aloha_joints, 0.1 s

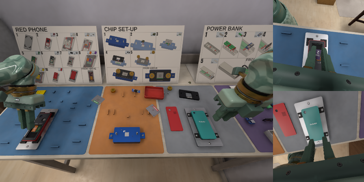R joints 98 73 -81 136 -125 116 23, 361 -289 114, 0 0 -100, 2 -100 0, 21. L joints 96 68 -97 101 163 -148 88, 355 409 59, -60 8 -80, 12 99 1, 14. Torso joints 269. Base. Head 0 48. Camera 174 0 450, 67 0 -74, 0 -100 0
[1.677, 1.194, -1.698, 1.756, 2.844, -2.587, 1.538, 0.13, 1.712, 1.277, -1.418, 2.375, -2.178, 2.029, 0.406, 0.19, 0.269, 0.000, 0.000, 0.000, 0.002, 0.832]

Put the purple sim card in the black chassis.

[1.692, 1.151, -1.761, 1.724, 2.789, -2.502, 1.466, 0.12, 1.711, 1.278, -1.417, 2.376, -2.177, 2.028, 0.406, 0.19, 0.269, 0.000, 0.000, 0.000, 0.003, 0.832]
